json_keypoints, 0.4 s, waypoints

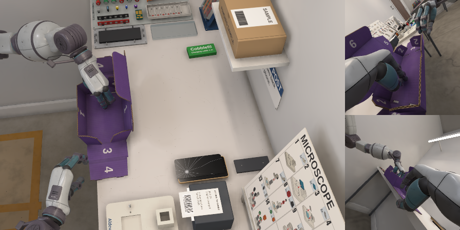R 699 -153 21, 43 64 -64, 14 65 75, 41, tips 21 28 153, 30 88 155, 6 89 155. L 796 101 22, 24 -12 -96, -44 87 -22, 0, tips 14 -52 149, 31 -55 152, 9 -55 85. Base. Camera 893 -789 1132, 9 59 -81, 99 -15 0
{"right": {"points": [647.9, -230.4, 97.7, 695.1, -173.1, -1.4, 703.6, -133.8, 44.0], "thumb": [21.4, 27.5, 153.0], "index": [29.8, 88.4, 154.9], "middle": [5.8, 88.7, 154.7]}, "left": {"points": [766.9, 115.6, 137.1, 791.7, 109.5, 19.4, 800.6, 92.1, 23.9], "thumb": [13.7, -51.6, 149.4], "index": [30.6, -54.9, 152.2], "middle": [8.8, -54.5, 85.2]}, "base": [0.0, 0.0, 0.000]}

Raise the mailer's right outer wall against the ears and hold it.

{"right": {"points": [653.4, -230.2, 91.5, 700.6, -173.1, -7.6, 709.2, -133.8, 37.5], "thumb": [21.5, 27.2, 153.0], "index": [29.8, 88.5, 154.8], "middle": [5.8, 88.6, 154.6]}, "left": {"points": [767.2, 114.5, 129.7, 791.8, 109.0, 11.9, 800.6, 91.6, 16.3], "thumb": [15.5, -50.1, 150.2], "index": [32.5, -63.8, 155.1], "middle": [8.8, -54.4, 85.5]}}
